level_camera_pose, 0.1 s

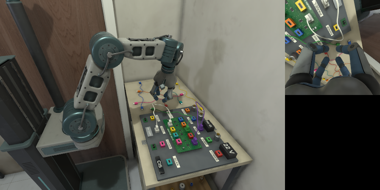R 78 440 636, -14 98 13, -46 -18 87, 36, tips 0 -27 157, 28 0 157, 0 27 157, -28 0 157. Base. Camera 562, -3 56 83, 100 5 0
R520610409486598513454482587036t500500500i500500500m500500500r500500500 B500500500

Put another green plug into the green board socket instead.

R516614412481597514423477560036
